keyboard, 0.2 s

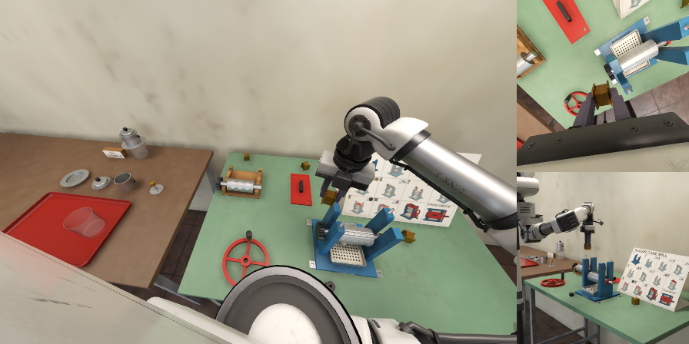R 194 382 271, -1 100 0, 91 0 -42, 29. Base. Camera 671, 0 73 68, 100 0 0

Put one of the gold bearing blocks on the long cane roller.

> d24 f4 s14 q10 x29
